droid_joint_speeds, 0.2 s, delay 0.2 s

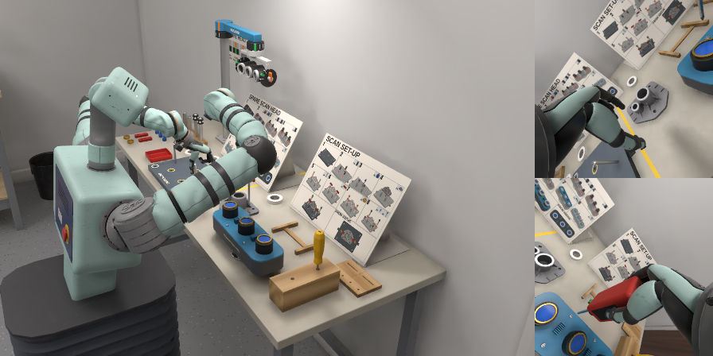R joints 117 31 -70 92 112 -115 118, 499 62 1109, 0 -7 -100, 100 7 -1, 36, tips 14 13 105, 17 62 105, 3 62 105. L joints 48 98 -35 134 87 -72 77, 442 300 970, 0 1 -100, -100 9 0, 40, tips 13 -3 105, 13 -75 105, 6 -37 62. Torso joints 209. Base. Camera -151 -1180 1746, 44 77 -46, 87 -49 1

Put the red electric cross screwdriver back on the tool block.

[-0.11, 0.00, -0.07, 0.13, -0.15, 0.08, 0.08, 0.74, 0.000, 0.000, 0.000, 0.000, 0.000, 0.000, 0.000, 0.000, 0.000, 0.00, 0.01, 0.00, 0.00, 0.00, 0.00, 0.00, 0.51, 0.000, 0.000, 0.000, 0.000, 0.000, 0.000, 0.000, 0.000, 0.000, 0.000, 0.000, 0.000, 0.00]
